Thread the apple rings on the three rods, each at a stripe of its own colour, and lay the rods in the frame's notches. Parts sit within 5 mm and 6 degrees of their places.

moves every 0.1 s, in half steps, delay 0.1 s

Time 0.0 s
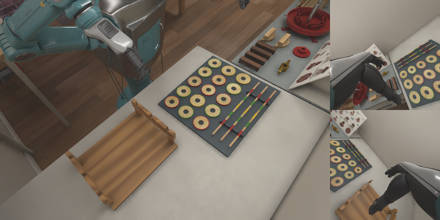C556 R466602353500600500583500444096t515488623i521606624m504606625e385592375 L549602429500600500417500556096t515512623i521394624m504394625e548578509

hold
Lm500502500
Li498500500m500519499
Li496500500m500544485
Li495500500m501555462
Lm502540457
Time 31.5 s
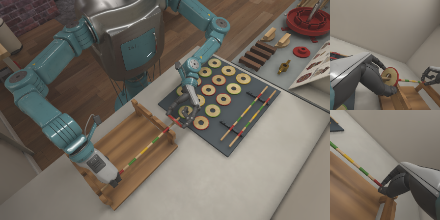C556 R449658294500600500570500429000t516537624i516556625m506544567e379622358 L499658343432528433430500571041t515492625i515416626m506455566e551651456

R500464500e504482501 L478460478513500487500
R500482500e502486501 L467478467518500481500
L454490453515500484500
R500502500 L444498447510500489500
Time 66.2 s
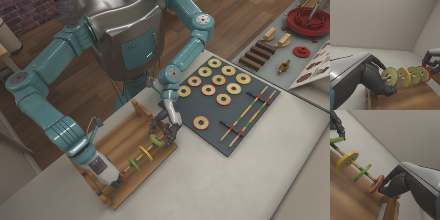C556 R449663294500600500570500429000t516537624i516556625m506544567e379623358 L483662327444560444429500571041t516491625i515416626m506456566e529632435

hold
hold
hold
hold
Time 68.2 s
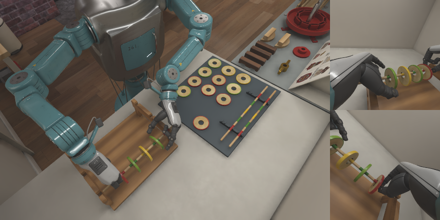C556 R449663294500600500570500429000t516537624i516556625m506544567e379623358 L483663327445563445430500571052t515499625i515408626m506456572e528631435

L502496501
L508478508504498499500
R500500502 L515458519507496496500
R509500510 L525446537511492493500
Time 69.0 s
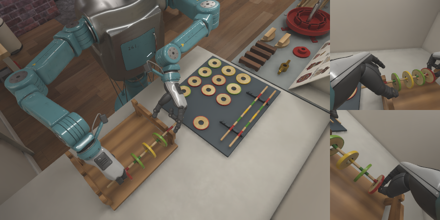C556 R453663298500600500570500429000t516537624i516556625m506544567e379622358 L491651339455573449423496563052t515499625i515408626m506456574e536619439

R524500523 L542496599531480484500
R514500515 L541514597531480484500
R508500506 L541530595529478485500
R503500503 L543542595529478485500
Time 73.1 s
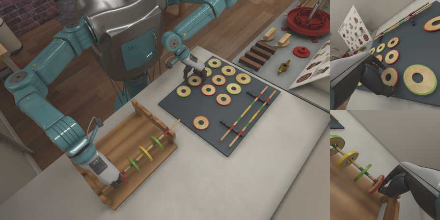C556 R449663294500600500570500429000t516537624i516556625m506544567e379623359 L523680410500600498401500517041t515492625i515415625m506456571e552608455

L494456458469516518500i500505500m500500497
L491458443460522522500m500500497e529492543
L488462431456524523500
L485472419454524523500
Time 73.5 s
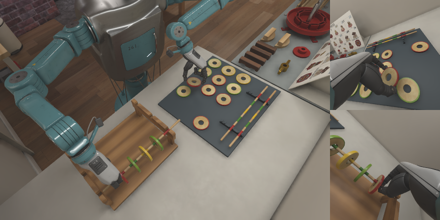C556 R449663294500600500570500429000t516537624i516556625m506544567e379623359 L521671399486596476405493530041t516492625i515416625m506456567e557605462

L485482411452524524500
L486486407452524524500
L484486407453524526500e516554507
L484486405453524526500e510560500
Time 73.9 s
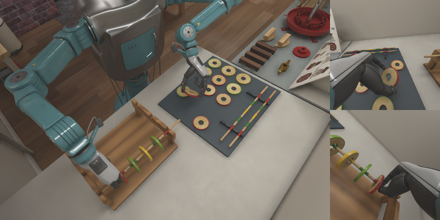C556 R449663294500600500570500429000t516537624i516556625m506544567e379622359 L517666379464579451413491549041t516492625i515416625m506456566e562613466

L484488405453524526500e504570491
L483492410456522523500e496576484
L481496420459520520500e489578480
Rt499505499 L475502438467516518500
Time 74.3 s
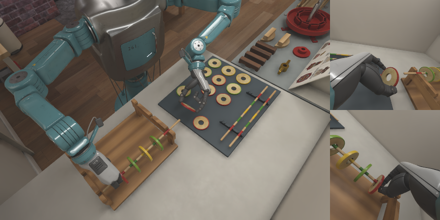C556 R449663294500600500570500429000t516537624i516556625m506544567e379623359 L512662359443553438424496565041t516492625i515416625m506456566e562626465

L473512457477512514500
L482510477487506507500
L492506494
hold
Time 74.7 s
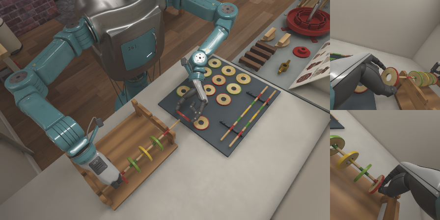C556 R449663294500600500570500429000t515537625i516556625m506544567e379623359 L508663351435540436430500571041t516492625i515416625m506456566e559638461

hold
L487502489493500506500
R500500502 L474502477490500511500e476556487
L470504470489498513500e467568483
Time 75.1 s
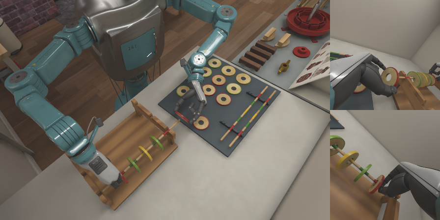C556 R449663294500600500570500429000t515537625i516556625m506544567e379623359 L506663350433536434430500571041t516492625i515416625m506456566e558641461

L473502472488498511500e467556483
R500498500 L479496480e476528485
R500494500 L487486487497500503500
R500482500 L492474492
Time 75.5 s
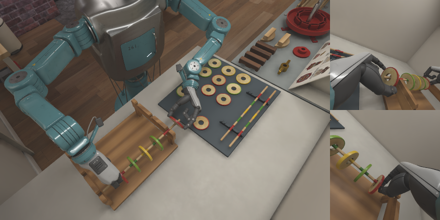C556 R449663294500600500570500429000t515537625i516556625m506544567e379623359 L501662344432528432429500571041t516492625i515416625m506456566e552651457

R500468500 L494466493500500500500
R500456500 L492454494503500495500
R498452499t501506498 L488450491506500492500
R487464489 L474462475510500489500e483430463
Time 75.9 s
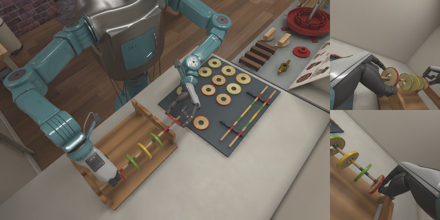C556 R449655294500600500571500429000t515537625i516556625m506544567e380621359 L499654343432530432429500571041t516492625i515416625m506456566e552646455

R474482475 L460480460513500487500
R465494467 L451490450513500487500
R465502467 L449498450512500489500
R478516476 L463512464508500492500
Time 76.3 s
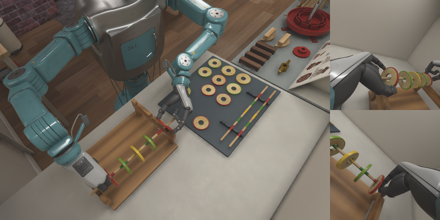C556 R444652288500600500570500429000t515537624i516556625m506544567e381619358 L491651334435541436430500571041t516492625i515416625m506456566e545634445

R489532488 L476530477505500495500
R497538497 L489538488503500497500e481510488
R500536500 L492536494503500495500
R500530500e494504501 L497528495506498492500
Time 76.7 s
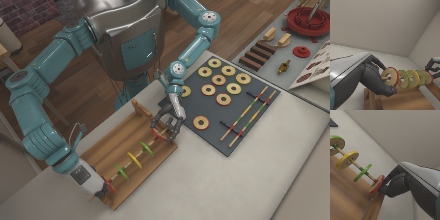C556 R442658286500600500570500429000t515537624i516556625m506544567e381622358 L486657330437546438430500571041t516492625i515416625m506456566e537633439

R500522500 L495522497512498489500e483494490
R498512500 L497516497518500481500e478486487
R498508500 L495510497522500478500e472482486
L495510497515500486500
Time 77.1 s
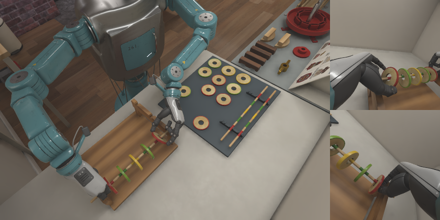C556 R441662286500600500570500429000t515537624i516556625m506544567e380622358 L485662329443558442429500571041t516492625i515416625m506456566e533632437

hold
hold
hold
hold
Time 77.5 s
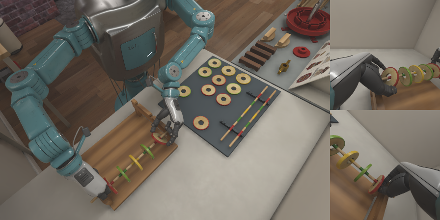C556 R441663286500600500570500429000t515537624i516556625m506544567e380623358 L485662329446564445429501571041t516492625i515416625m506456566e531630436

hold
hold
hold
hold
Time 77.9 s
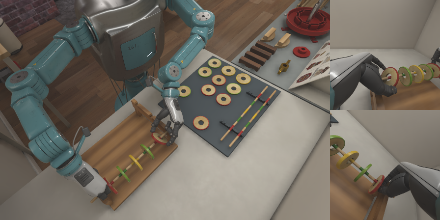C556 R441663286500600500570500429000t515537624i516556625m506544567e380623358 L485662329446564445429501571041t516492625i515416625m506456566e531630436

hold
Lt500497500i500503500
Lt500499500i500501500
Lt500501500i500499500
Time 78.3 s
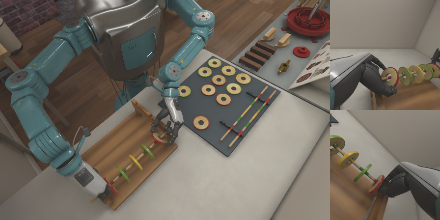C556 R441663286500600500570500429000t515537624i516556625m506544567e380623358 L485662329446564445429501571041t516492625i515416625m506456566e531630436

Lt500502500i500498500
Lt500502500i500498500
Lt500503500i500497500
Lt500505500i500494500m500500502
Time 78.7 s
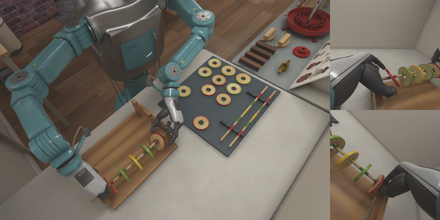C556 R441663286500600500570500429000t515537624i516556625m506544567e380623358 L485662329446564445429501571044t515494625i515413625m506456566e531630436

Lm500500506
Lt500503500m500500507
Lm500500507
Lt500501500m500499505
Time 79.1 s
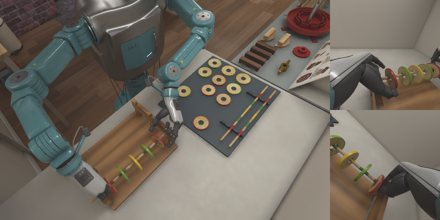C556 R441663286500600500570500429000t515537624i516556625m506544567e380623358 L485662329446564445429501571051t515498625i515408625m506457571e530630436

L502506500m500499505
L504500501502500501500m500498504
L512484505504500499500
R503500503 L524464515505500497500
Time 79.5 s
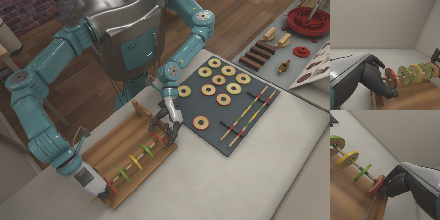C556 R441663286500600500570500429000t515537624i516556625m506544567e380623358 L485662329446565446429500571052t515499625i515408625m506456577e531630436

R511498510 L537446528506500492500m500500498
R519498518 L556444536510500489500m500501497
R524500523 L576460542515500486500e547450534
R526500525 L589478545517500486500e550458539
